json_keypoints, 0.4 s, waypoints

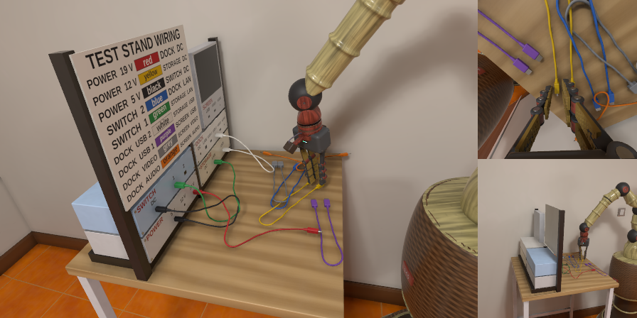R 407 -208 42, -15 -16 -98, 69 -72 1, 20. Base. Camera 515 573 549, 14 -87 -48, -99 -10 -10
{"arm": {"points": [424.9, -189.0, 159.5, 393.0, -193.3, 42.2, 420.7, -222.0, 42.5]}, "base": [0.0, 0.0, 0.000]}

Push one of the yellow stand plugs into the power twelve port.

{"arm": {"points": [423.4, -189.0, 139.0, 391.1, -193.0, 21.9, 418.7, -221.8, 22.0]}, "base": [0.2, -0.1, 0.000]}
